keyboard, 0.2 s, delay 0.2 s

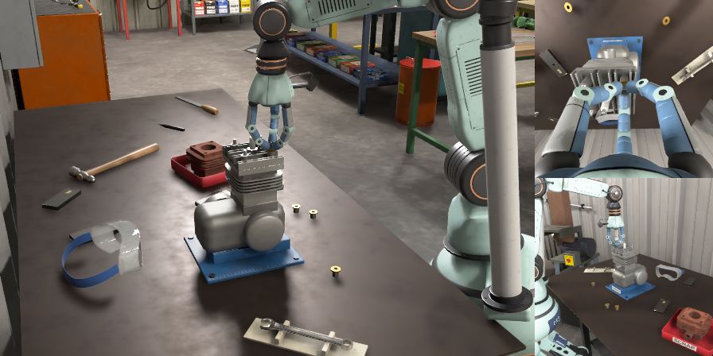R 7 447 1166, 0 100 1, -18 1 -98, 7, tips 0 -11 146, 11 5 145, -9 6 145. Base. Camera 711, 0 41 91, 100 0 0

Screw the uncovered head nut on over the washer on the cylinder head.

> f1 e25 x1
